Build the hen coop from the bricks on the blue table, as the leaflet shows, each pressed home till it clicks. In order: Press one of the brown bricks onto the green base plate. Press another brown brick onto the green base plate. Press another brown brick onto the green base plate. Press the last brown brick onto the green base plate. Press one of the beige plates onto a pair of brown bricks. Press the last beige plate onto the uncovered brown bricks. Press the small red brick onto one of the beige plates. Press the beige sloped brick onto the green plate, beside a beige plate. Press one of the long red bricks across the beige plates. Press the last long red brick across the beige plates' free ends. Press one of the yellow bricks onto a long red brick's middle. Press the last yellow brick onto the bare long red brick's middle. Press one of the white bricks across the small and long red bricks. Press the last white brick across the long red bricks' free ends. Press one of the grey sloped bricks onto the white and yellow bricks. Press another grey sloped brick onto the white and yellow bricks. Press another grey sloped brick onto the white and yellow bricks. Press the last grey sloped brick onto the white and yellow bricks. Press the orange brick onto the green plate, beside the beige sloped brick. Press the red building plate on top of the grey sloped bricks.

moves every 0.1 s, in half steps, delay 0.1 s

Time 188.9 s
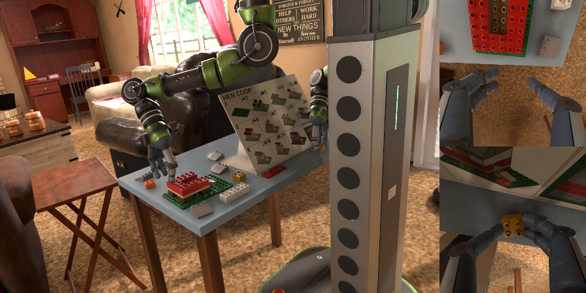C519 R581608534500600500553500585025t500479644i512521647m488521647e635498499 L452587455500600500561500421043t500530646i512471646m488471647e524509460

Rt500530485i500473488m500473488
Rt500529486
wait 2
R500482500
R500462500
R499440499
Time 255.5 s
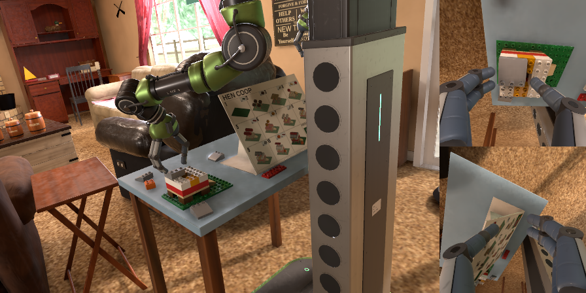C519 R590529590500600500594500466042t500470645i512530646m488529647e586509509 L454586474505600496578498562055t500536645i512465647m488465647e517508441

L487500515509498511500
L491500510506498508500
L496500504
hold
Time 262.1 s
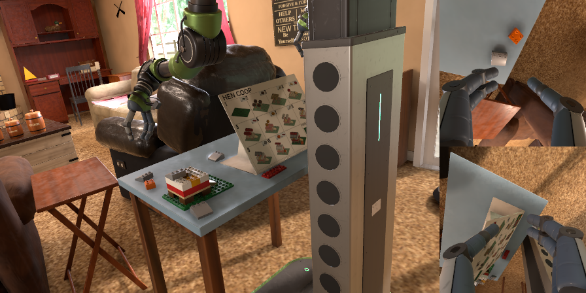C519 R590529590500600500594500466042t500470645i512530646m488529647e586509509 L420569513482596480448473419045t500532645i512470647m488470646e487504469

L496478504
hold
hold
hold
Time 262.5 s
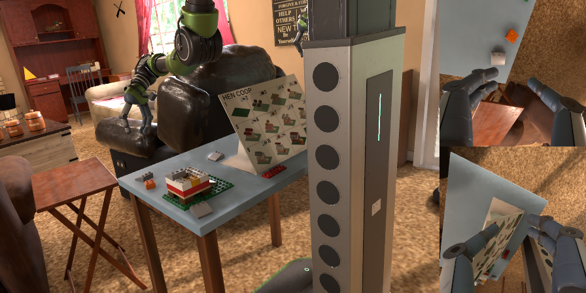C519 R590529590500600500594500466042t500470645i512530646m488529647e586509509 L420567514484596477446472421045t500532645i512470647m488470646e486504470

L501502499
R501508499e500508500 L501510499e497508503
R501524499e500524500 L501524499e497522503
R500542497e500540497 L501540499e497538503
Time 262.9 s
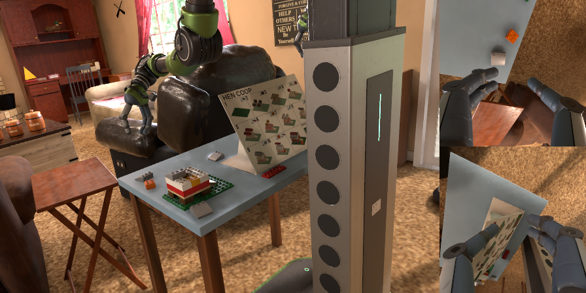C519 R590530590500600500594500466042t500470645i512530646m488529647e586510508 L420569514484596477446472421045t500532645i512470647m488470646e486505470

R500556497e498548496 L501556499e497548503
R500558497e498552496 L501558499e497550503
R501556499e500552497 L500556497e497550503
R501552499e499550499 L499550499e497550503
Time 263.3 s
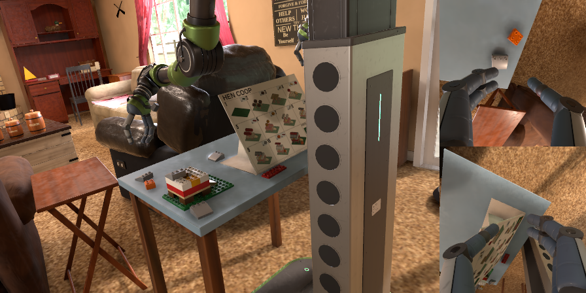C519 R590540590500600500594500466042t500470645i512530646m488529647e586518508 L420578514484596477446472421045t500532645i512470647m488470646e486513470

R501550499e500550500 L500548497e499550501
R501548499e500550500 L501548499e499550501
R500544497e501550501 L501544499e499550501
R500532497e502550507 L501534499e500548500
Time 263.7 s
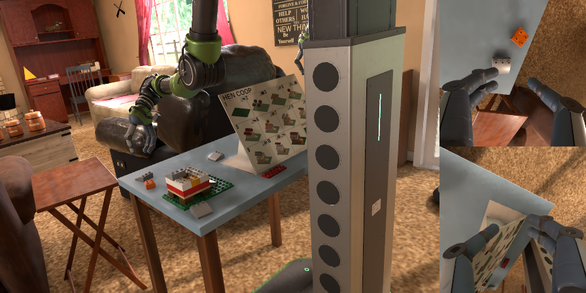C519 R590549590500600500594500466042t500470645i512530646m488529647e586527508 L420587514484596477446472421045t500532645i512470647m488470646e486522470

hold
R501506499
R501500499
hold
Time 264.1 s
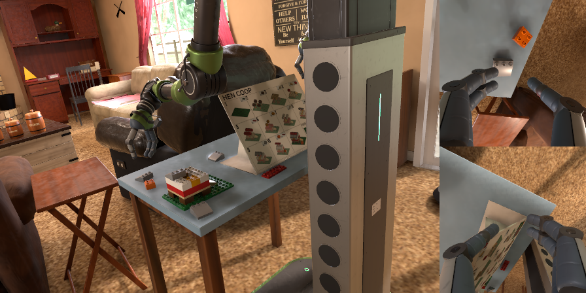C519 R590551590500600500594500466042t500470645i512530646m488529647e586531509 L420589514484596477446472421045t500532645i512470647m488470646e487526470

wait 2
Li500499500m500499500
Lt500508502i500491502m500491502
Lt500523504i500477503m500476504
Lt500534502i500464501m500469502
Lt500532499i500466498m500470499
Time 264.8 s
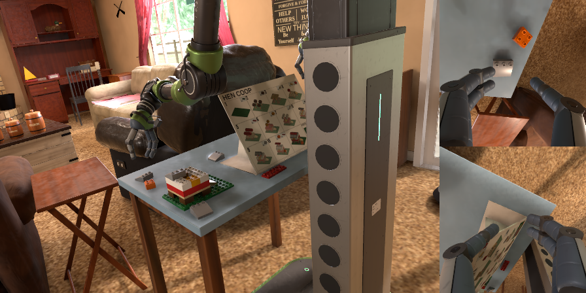C519 R590551590500600500594500466042t500470645i512530646m488529647e586531509 L420589514484596477446472421075t500547649i512455650m488454650e486526470

Lt500522496m500478496
Lm500487497
hold
hold
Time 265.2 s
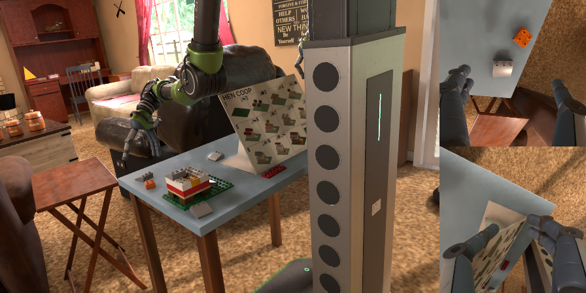C519 R590551590500600500594500466042t500470645i512530646m488529647e586531509 L420589514484596477446472421126t500574646i512427647m488427647e486526470

Lt500494500i500505500m500506500
Lt500488500i500511499m500512500
Lt500488500m500511500
Lt500489499i500510499m500510499
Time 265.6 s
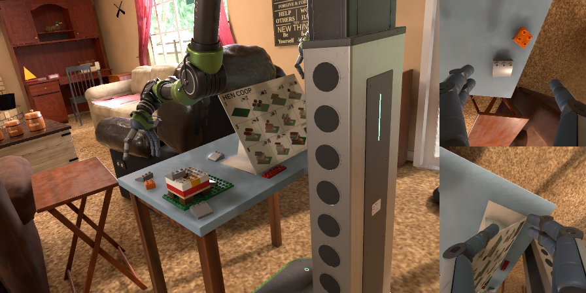C519 R590551590500600500594500466042t500470645i512530646m488529647e586531509 L420589514484596477446472421110t500564646i512437647m488437647e486526470

Lt500489500i500511500m500510500
Lt500488500i500512500m500511500
Lt500488500i500512500m500512500
Lt500488496i500512497m500511498
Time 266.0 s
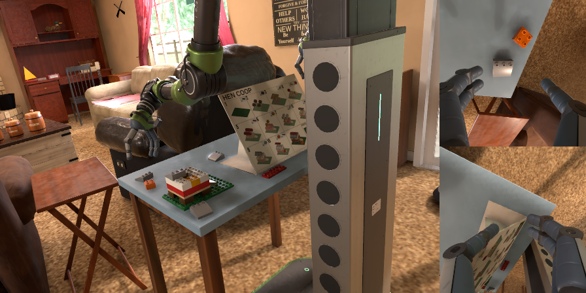C519 R590551590500600500594500466042t500470645i512530646m488529647e586531509 L420589514484596477446472421083t500550646i512450647m488450647e486526470

Lt500488491i500512492m500511493
Lt500487485i500513486m500512487
Lt500490488i500511487m500512486
Lt500496499i500502499m500503499
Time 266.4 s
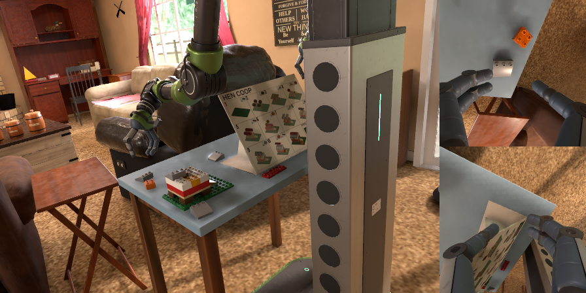C519 R590551590500600500594500466042t500470645i512530646m488529647e586531509 L420589514484596477446472421050t500534632i512467634m488466635e486526470

Lt500501499i500499499m500499499
Lt500498499i500501499m500501499
Lt500488493i500510495m500510494
Lt500480490i500515494m500516494
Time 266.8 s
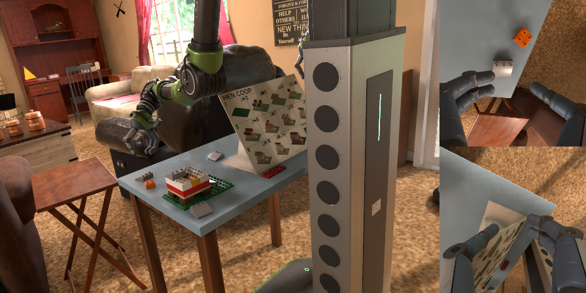C519 R590551590500600500594500466042t500470645i512530646m488529647e586531509 L420589514484596477446472421043t500530630i512470632m488469633e486526470

Lt500502499i500500499m500500498
hold
Li500492501
hold
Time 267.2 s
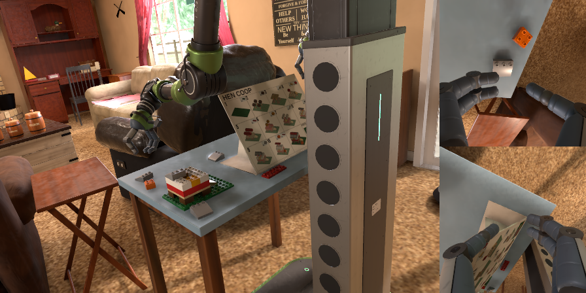C519 R590551590500600500594500466042t500470645i512530646m488529647e586531509 L420589514484596477446472421042t500530629i512471631m488471631e486526470

hold
hold
L500506497
L500530497500500497500
L500552497
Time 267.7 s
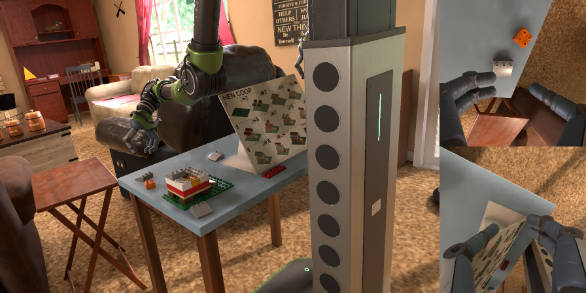C519 R590551590500600500594500466042t500470645i512530646m488529647e586531509 L420590514484596477446472421045t500532629i512469630m488470631e486526470

L500566500
L500560500
L501540499
hold
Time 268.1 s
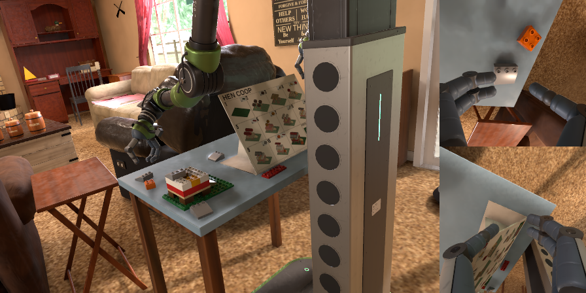C519 R590551590500600500594500466042t500470645i512530646m488529647e586531509 L420601514485596477445472421045t500532629i512469630m488470631e484525473

hold
hold
L500502500
L500508500501498501500
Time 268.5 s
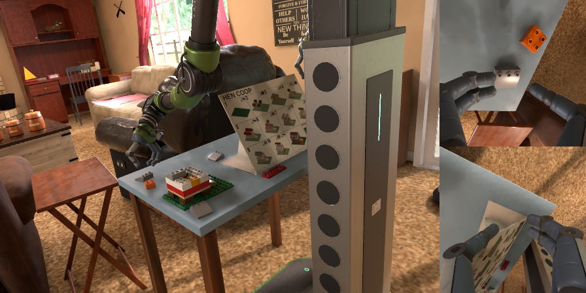C519 R590551590500600500594500466042t500470645i512530646m488529647e586531508 L420602514485596477445473421045t500532629i512469630m488470631e484525473

L500518500
L501528499
L501534499
L501534499
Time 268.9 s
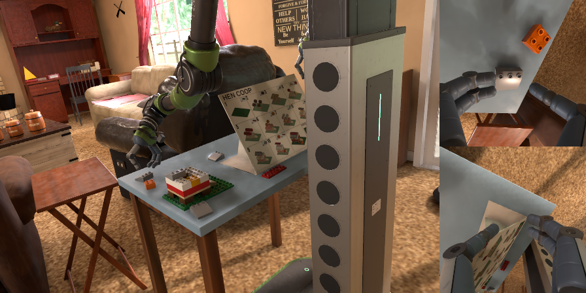C519 R590551590500600500594500466042t500470645i512530646m488529647e586531509 L420605514485596477446473420045t500532629i512469630m488470631e483524475

L501528499
L500520500
hold
L501504499
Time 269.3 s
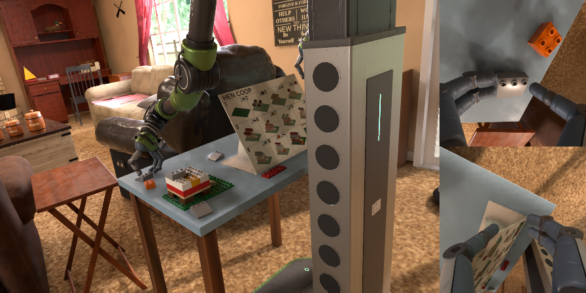C519 R590551590500600500594500466042t500470645i512530646m488529647e586531508 L420610514485596477446473420045t500532629i512469630m488470631e482523477

hold
Lt500496500i500504500m500504500
Lt500488500i500512500m500512500
Lt500488500i500512500
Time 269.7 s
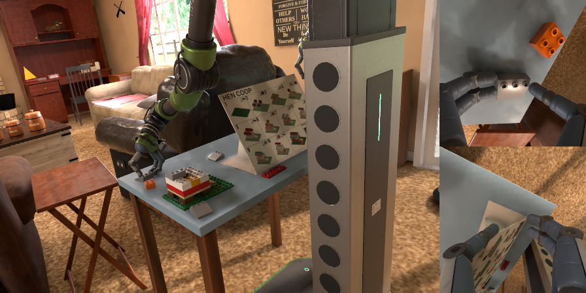C519 R590551590500600500594500466042t500470645i512530646m488529647e586531508 L420611514485596478446473420037t500527629i512473631m488474631e482523477

Lt500499499i500501499m500501499
Lt500496496i500501497m500502497
Lt500493495i500504497m500504497
Lm500505498
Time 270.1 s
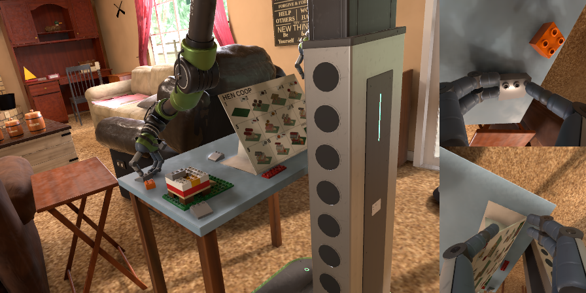C519 R590551590500600500594500466042t500470645i512530646m488529647e586531509 L420611514485596477446473420035t500526629i512474630m488474630e482523477

Lt500492497i500506499m500507498
Li500506498
hold
hold
